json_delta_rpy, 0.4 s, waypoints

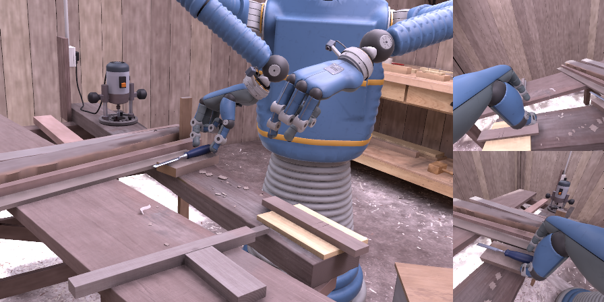R 511 -332 64, 36 -21 -91, -48 -88 1, 27, tips 27 38 198, 28 110 200, 11 70 113, -19 65 106. L 793 -80 200, 4 -41 -91, -82 50 -26, 25, tips 26 -39 198, 28 -110 200, 11 -70 119, -18 -65 107. Camera 1968 -20 510, -94 -16 -30, -18 98 5

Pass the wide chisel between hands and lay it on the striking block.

{"right": {"position": {"x": -11.6, "y": 8.0, "z": 80.0}, "rotation": {"roll": 0.2, "pitch": -0.2, "yaw": 11.3}, "thumb": {"thumb_x": 0.0, "thumb_y": 2.0, "thumb_z": 0.0}, "index": {"index_x": 0.0, "index_y": -0.8, "index_z": 0.0}, "middle": {"middle_x": -0.7, "middle_y": -0.3, "middle_z": 6.1}, "ring": {"ring_x": -0.1, "ring_y": -0.3, "ring_z": -0.1}}, "left": {"position": {"x": -0.5, "y": 0.5, "z": 0.4}, "rotation": {"roll": -0.4, "pitch": -0.1, "yaw": 0.2}, "thumb": {"thumb_x": 0.1, "thumb_y": -0.1, "thumb_z": 0.0}, "index": {"index_x": -0.1, "index_y": 0.4, "index_z": -0.1}, "middle": {"middle_x": -0.1, "middle_y": -0.2, "middle_z": 0.3}, "ring": {"ring_x": 0.0, "ring_y": 0.0, "ring_z": 0.1}}}
